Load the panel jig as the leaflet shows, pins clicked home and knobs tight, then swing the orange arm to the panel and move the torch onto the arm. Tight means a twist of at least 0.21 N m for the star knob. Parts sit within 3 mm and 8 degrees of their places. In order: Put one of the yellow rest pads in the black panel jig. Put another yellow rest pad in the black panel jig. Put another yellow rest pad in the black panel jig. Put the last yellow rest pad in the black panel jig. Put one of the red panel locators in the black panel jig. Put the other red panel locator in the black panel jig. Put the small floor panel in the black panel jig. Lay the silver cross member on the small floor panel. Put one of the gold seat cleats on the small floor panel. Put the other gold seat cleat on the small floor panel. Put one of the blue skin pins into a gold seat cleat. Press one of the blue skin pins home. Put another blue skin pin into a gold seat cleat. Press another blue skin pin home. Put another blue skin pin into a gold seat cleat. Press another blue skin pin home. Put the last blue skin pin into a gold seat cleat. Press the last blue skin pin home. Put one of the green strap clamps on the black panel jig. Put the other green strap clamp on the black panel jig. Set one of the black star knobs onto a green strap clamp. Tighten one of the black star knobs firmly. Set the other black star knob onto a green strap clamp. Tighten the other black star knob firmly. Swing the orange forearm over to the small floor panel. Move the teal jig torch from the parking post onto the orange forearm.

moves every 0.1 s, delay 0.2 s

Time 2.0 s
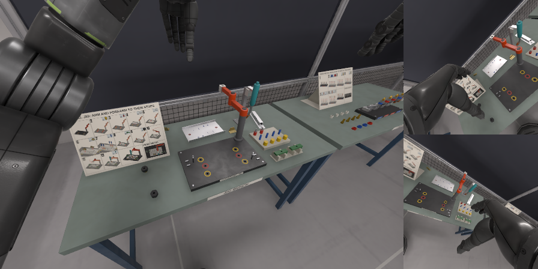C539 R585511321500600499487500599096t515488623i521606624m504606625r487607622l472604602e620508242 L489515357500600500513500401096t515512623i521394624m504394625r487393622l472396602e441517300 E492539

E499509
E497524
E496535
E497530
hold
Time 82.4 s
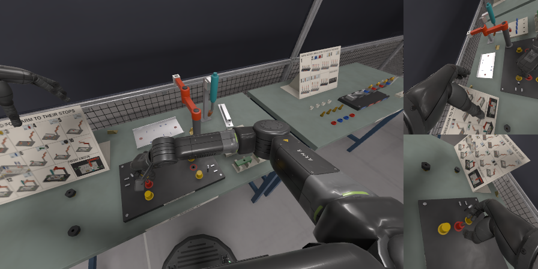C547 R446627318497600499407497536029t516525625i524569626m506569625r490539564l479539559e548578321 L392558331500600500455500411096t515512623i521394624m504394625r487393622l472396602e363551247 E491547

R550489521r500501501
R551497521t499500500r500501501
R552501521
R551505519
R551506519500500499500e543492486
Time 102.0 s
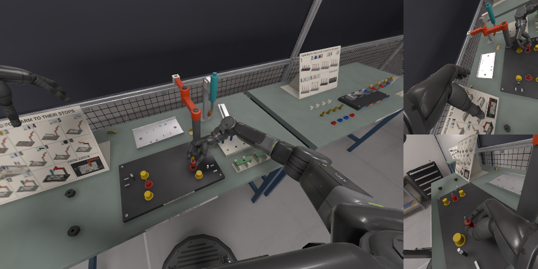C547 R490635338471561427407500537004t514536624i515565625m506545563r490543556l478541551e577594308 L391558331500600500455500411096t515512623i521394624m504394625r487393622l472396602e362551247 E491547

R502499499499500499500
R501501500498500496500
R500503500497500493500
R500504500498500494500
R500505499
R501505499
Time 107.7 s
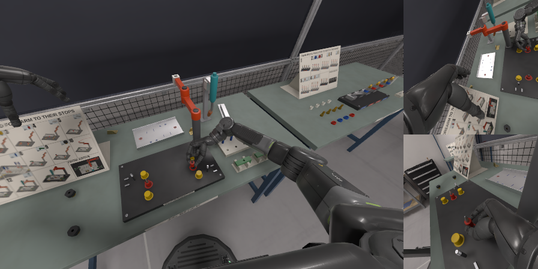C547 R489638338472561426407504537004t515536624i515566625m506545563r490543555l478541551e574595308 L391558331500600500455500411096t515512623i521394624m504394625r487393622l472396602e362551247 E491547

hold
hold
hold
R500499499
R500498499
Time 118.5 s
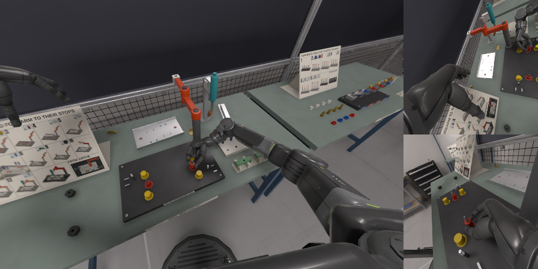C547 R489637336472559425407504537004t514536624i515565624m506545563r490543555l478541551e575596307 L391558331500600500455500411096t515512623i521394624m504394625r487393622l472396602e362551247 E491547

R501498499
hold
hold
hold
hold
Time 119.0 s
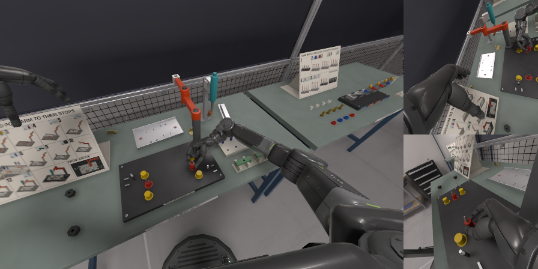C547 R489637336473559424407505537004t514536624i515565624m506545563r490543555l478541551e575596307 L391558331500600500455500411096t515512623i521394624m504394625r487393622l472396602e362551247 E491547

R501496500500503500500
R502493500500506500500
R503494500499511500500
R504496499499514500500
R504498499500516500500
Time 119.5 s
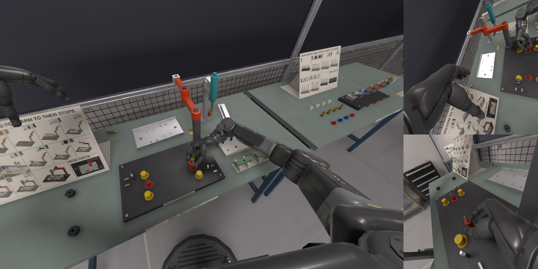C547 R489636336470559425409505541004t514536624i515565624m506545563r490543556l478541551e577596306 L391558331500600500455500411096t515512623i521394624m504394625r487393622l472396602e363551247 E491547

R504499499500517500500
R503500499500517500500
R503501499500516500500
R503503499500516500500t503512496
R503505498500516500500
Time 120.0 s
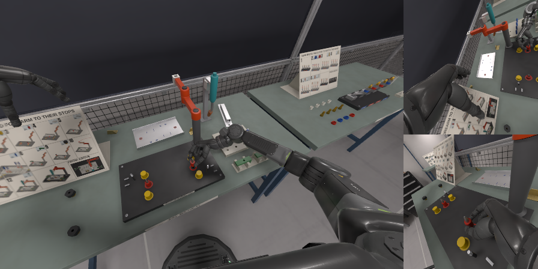C547 R490636337451559436423506564004t514536624i515565624m506545563r490543556l478541551e588598300 L391558331500600500455500411096t515512623i521394624m504394625r487393622l472396602e362551247 E491547

R502503498500510500500
hold
hold
hold
R501499499501500501500
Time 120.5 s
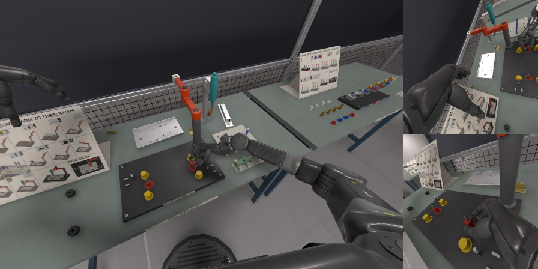C547 R490637337439559447438506578004t516536624i515565624m506545563r490543556l478541551e595598295 L391558331500600500455500411096t515512623i521394624m504394625r487393622l472396602e362551247 E491547

R502500499503500503500
R502501498504500503500t501512496
R502503498
R501503499e500499500
R501503500
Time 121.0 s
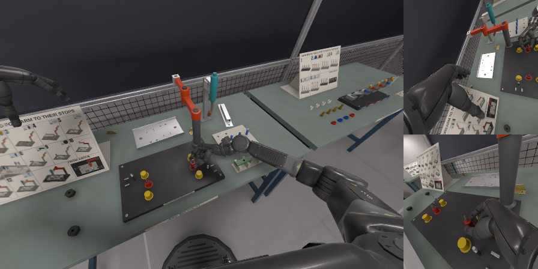C547 R490638337437559449438501578004t515536624i515565624m506545563r490543556l478541551e595599293 L391558331500600500455500411096t515512623i521394624m504394625r487393622l472396602e362551247 E491547

R501502500
hold
hold
hold
R500499499501500499500
R500499499503500497500
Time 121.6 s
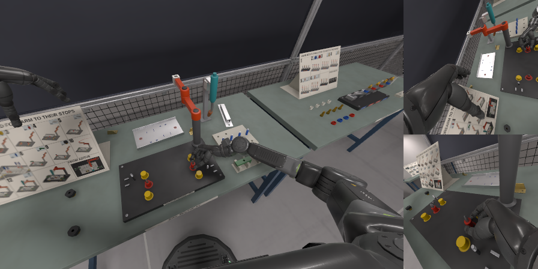C547 R490640337437559449438501578004t515536624i515565624m506545563r490543556l478541551e595599293 L391558331500600500455500411096t515512623i521394624m504394625r487393622l472396602e362551247 E491547

R500499499505500493500
R500499498508500490500
R500499498510500488500
R499499498511500487500
R499499498511500486500
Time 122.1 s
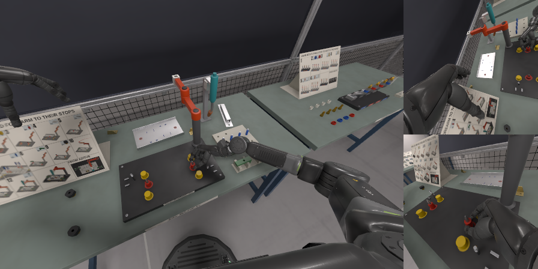C547 R490640337444570455438501578004t515536624i515565624m506545563r490543556l478541551e596596296 L391558331500600500455500411096t515512623i521394624m504394625r487393622l472396602e362551247 E491547

R500500498511499486500
R500500498511499487500t500512496
R500500498510500488500
R500500499508500490500
R500501500505500494500
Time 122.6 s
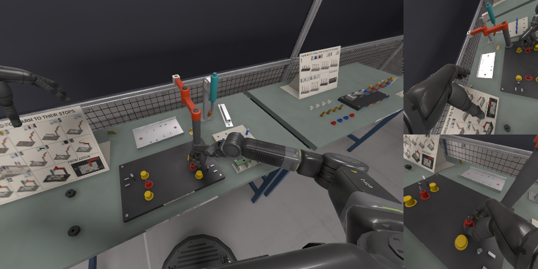C547 R490641337463588469438501578004t515536624i515565624m506545563r490543556l478541551e595591300 L391558331500600500455500411096t515512623i521394624m504394625r487393622l472396602e362551247 E491547

R501502500503500497500
hold
R501499500
R501499499499500501500
hold
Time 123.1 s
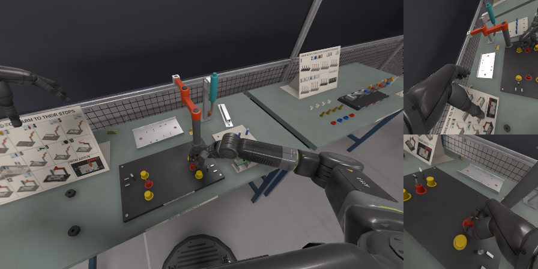C547 R490642337470592476438501579004t515536624i515565624m506545563r490543556l478541551e593592301 L391558331500600500455500411096t515512623i521394624m504394625r487393622l472396602e362551247 E491547

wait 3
Rt500511496
Rt500505498i501495499
Rt500499500i500501500
R501499499
Rt500499500i500501500
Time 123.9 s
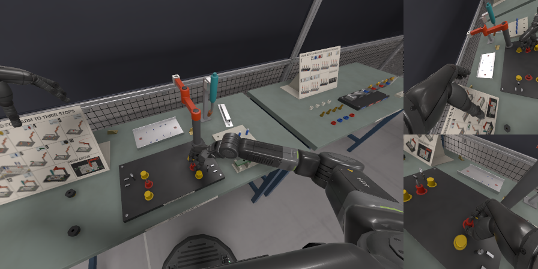C547 R490642337470592475438501579005t515535624i515566625m506545563r490543556l478541551e593592301 L391558331500600500455500411096t515512623i521394624m504394625r487393622l472396602e362551247 E491547

Rt500498500i500502500
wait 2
Rt500494500m500499504r500498504l500499501
R501497499t500493500i500501500m500498507l501498505
R501495499m500498507r500498507l500499504
R501489500t500496501i500499501m500500506r500500504l500499503
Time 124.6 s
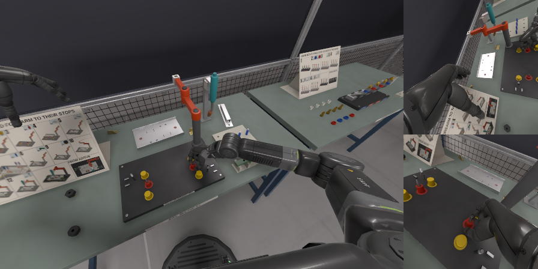C547 R490642337470592475438501579011t515530624i515569625m506544565r490542558l478541552e593592301 L391558331500600500455500411096t515512623i521394624m504394625r487393622l472396602e362551247 E491547

R501484500i500499501m500501504r500500504l500500502
R501476500m500501503r500500502
R501469499r500500502l501500502
R501465499m500500502r500500502
R501465499l500500502
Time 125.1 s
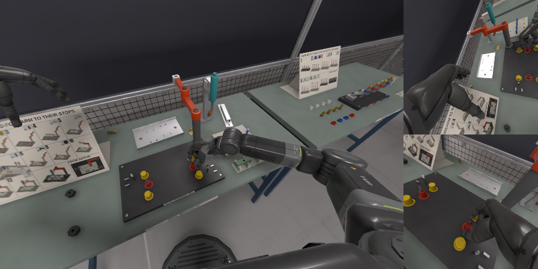C547 R490634337470592475438501579017t514525625i515569626m506543573r490541564l478540557e594590302 L391558331500600500455500411096t515512623i521394624m504394625r487393622l472396602e362551247 E491547

R501469499r500499501
R501473499
R501482499
hold
hold
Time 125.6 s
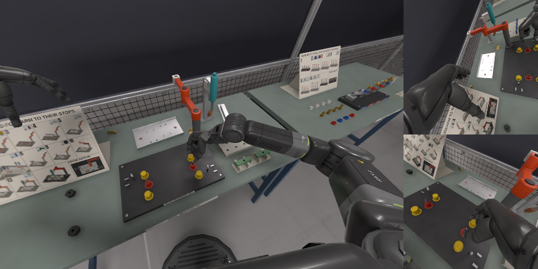C547 R489619337470592475438501579016t515525625i515569626m506543574r490540566l478540559e595584305 L391558331500600500455500411096t515512623i521394624m504394625r487393622l472396602e362551247 E491547

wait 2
Rt500496500i500506501m499500505r500500502l501499501
Rt500484502i500519502m498507525r500499515l501497507
Rt500472500i501529500m497532545r498510540l501501528
Rt501469497i505528497m496557542r495544552l497527546
Rt501478496i506518496m498552523r496559538l492557538
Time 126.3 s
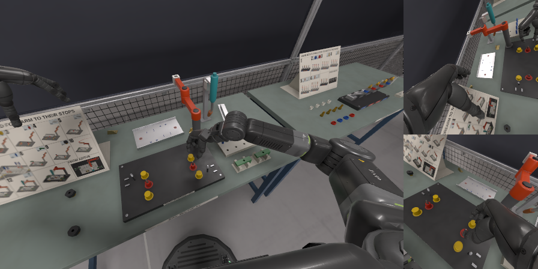C547 R489618337470592475438501579026t514519626i515577627m507543583r490539570l479538561e595583306 L391558331500600500455500411096t515512623i521394624m504394625r487393622l472396602e362551247 E491547

Rm502529505r499552515l493558515
Rt500496499m502513500r502525500l496539495
Rr501513498l500513495
Rl500507496
hold
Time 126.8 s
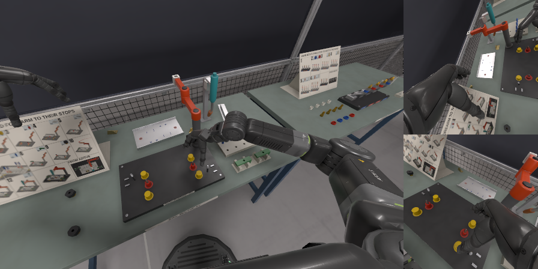C547 R489618337470592475438501579096t515488623i521601626m503602625r487601623l472597606e595583306 L391558331500600500455500411096t515512623i521394624m504394625r487393622l472396602e362551247 E491547

Rr500501500
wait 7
R500499500t500502501i500502500r500499500l499500500
R491499503501501500500t500511502i500496500m500494500r500494500l500494503
R482500507503502500500t500517502i500490500m500488500r500488500l500490505
R475501510504502499500i500488500m500488500r500488500l500489504e475503513
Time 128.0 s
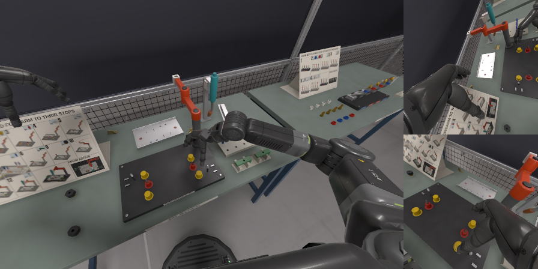C547 R489618337470592475438501579096t515488623i521602625m504606625r487607622l472602604e594583306 L391558331500600500455500411096t515512623i521394624m504394625r487393622l472396602e362551247 E491547

R472502513504502498500t500509500i500490500m500488500r500488500l500489502e471502514
R471503515505503499500t500508499i500489500m500488500r500488500l500489501e469503513
R472505515505503499500t500510500i500489500m500488500r500488500l500488500
R474506516505503499500t500510500i500489500m500488500r500488500l500488500
R475506518505503498500t500510500i500488500m500488500r500488500l500489500
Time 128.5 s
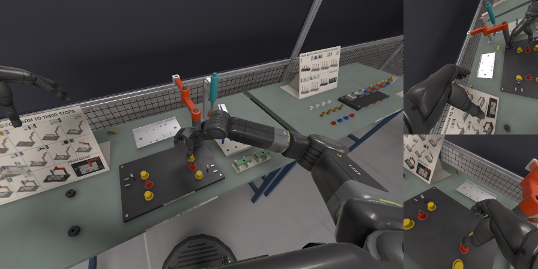C547 R477619343471594481441498581065t515507625i521586626m504588625r487588622l472584609e582585312 L391558331500600500455500411096t515512623i521394624m504394625r487393622l472396602e362551247 E491547

R476508520506504497500t500509500i500488500m500488500r500488500l500490500
R477509520508504497500t500510500i500488500m500488500r500488500l500495500
R478511520509505496500t500511500i500494500m500494500r500494500l500497500
R480511521509506495500t500505500i500496500m500494500r500495500
R481512522508505495500t500505500
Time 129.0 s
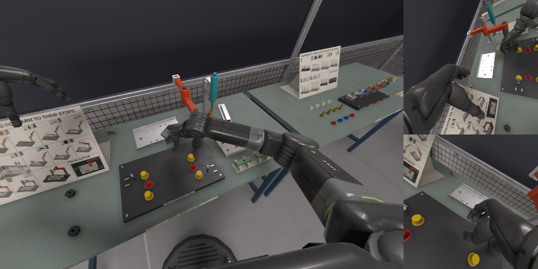C547 R464624353474596492445492583031t515522625i521567626m504569626r487569622l472567609e567586316 L391558331500600500455500411096t515512623i521394624m504394625r487393622l472396602e363551247 E491547

R482512523506504496500t500504499i500496499m500498499
R482513523505504496500t500502500i500499500m500499500
R482512523505504496500
R482512523506504496500
R482511523506504496500e463493498
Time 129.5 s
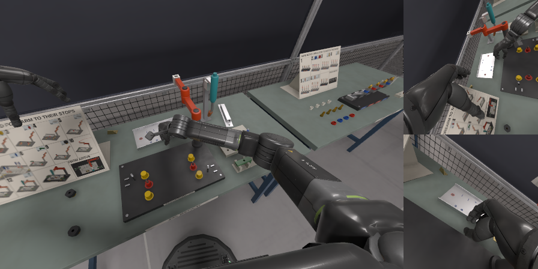C547 R454631365482598505451487586017t515531624i521562625m504564625r487564622l472566609e550587316 L392558331500600500455500411096t515512623i521394624m504394625r487393622l472396602e363551247 E491547

R482507520505503496500e464486500
R484501517504503496500e466482500
R490501510503503497500e475488498
R496503503502502498500
R500503499
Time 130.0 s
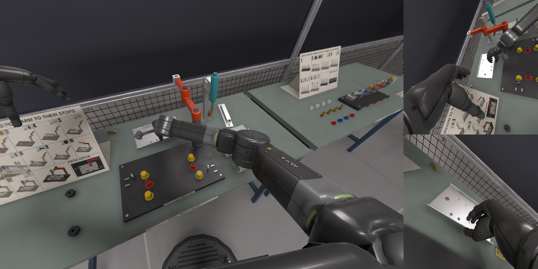C547 R445636377490599513455484588018t515530625i521563626m504563626r487564622l472566609e533582316 L392558331500600500455500411096t515512623i521394624m504394625r487393622l472396602e363551247 E491547

R501501498501500500500
hold
hold
hold
R501505499
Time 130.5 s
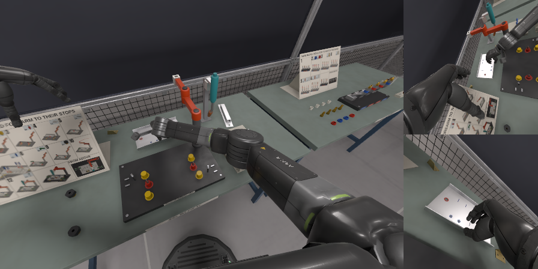C547 R443637378493599515456483588018t515530625i521563626m504563626r487564622l472566609e529582315 L392558331500600500455500411096t515512623i521394624m504394625r487393622l472396602e363551247 E491547

R501512499500499500500
R501517499
R501517499
R501515499
R502510499
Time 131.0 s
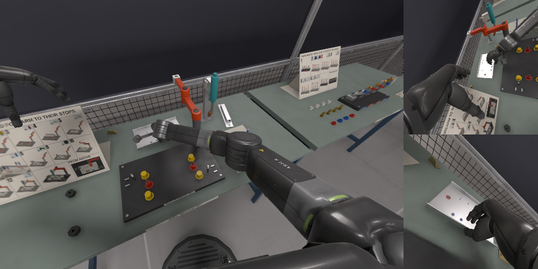C547 R443642378493599515456483588018t515530625i521563626m504563626r487564622l472566609e528584314 L392558331500600500455500411096t515512623i521394624m504394625r487393622l472396602e363551247 E491547

R501504499
R501501499
Rt500504500i500496500m500496500r500497500l500497500
Rt500506500i500494500m500494500r500494500l500494500
Rt500506500i500493500m500494500
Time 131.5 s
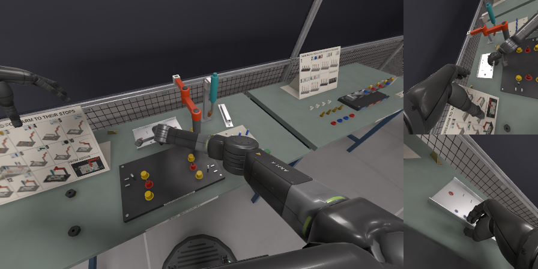C547 R443646378493599515456483588018t515530625i521563626m504563626r487564622l472566609e527586313 L392558331500600500455500411096t515512623i521394624m504394625r487393622l472396602e363551247 E491547

Rt500506499i500493499m500494499r500494500l500494500
Rt500506499i500493499m500494499r500494500l500494500
Rt500505500m500495500r500494500l501494500
Rt500500499i500499500m500501500r500493500l501493500
Rt502516493i499491496m500497498r501495499
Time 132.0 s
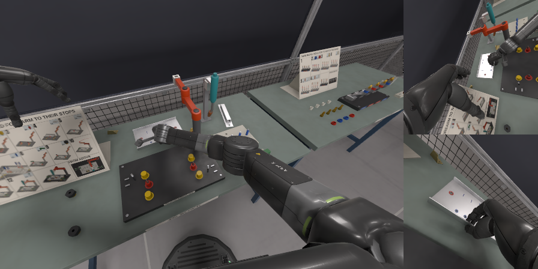C547 R443647378493599515456483588001t515538624i521554626m504555625r487556622l472558609e527586312 L392558331500600500455500411096t515512623i521394624m504394625r487393622l472396602e363551247 E491547

Rt504532483i498483491m500492495r501494497
Rt506541475i498477488m501489494r502492496
Ri496478488
Rr501493497
Ri496477488
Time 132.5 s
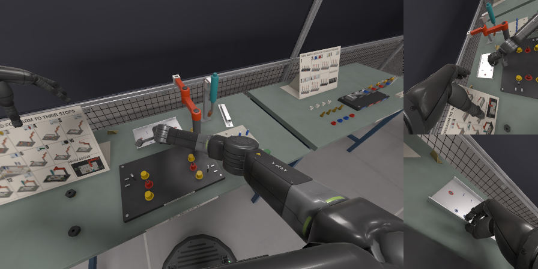C547 R443647378493599515456483588000t516540623i526551625m504552624r487552622l473551609e527586312 L392558331500600500455500411096t515512623i521394624m504394625r487393622l472396602e363551247 E491547

Rr501492496
R502497500
hold
hold
hold
R501495499
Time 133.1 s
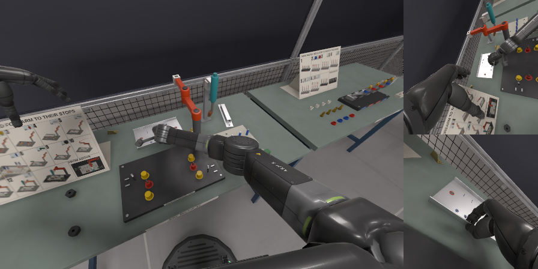C547 R443647378492599515455483588000t515541623i522552625m505553624r487552622l473551609e527586312 L392558331500600500455500411096t515512623i521394624m504394625r487393622l472396602e363551247 E491547

R501492499501500500500
R501489498505498501500
R502487498510496502500
R502484497513494502500
R502481497514494502500t506537477i497475486r502492496
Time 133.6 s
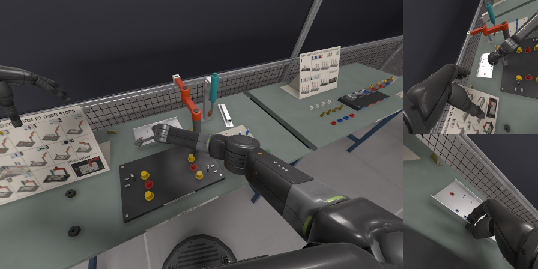C547 R443645378492598518454481587000t515541623i522553625m505553624r487552622l473551609e529586313 L392558331500600500455500411096t515512623i521394624m504394625r487393622l472396602e363551247 E491547

R502478497515493502500e517500505
R502475497515493502500e517498505
R501471497513494502500t505535479i497471485m499489494e514495506
R501470496510496502500
R504476490
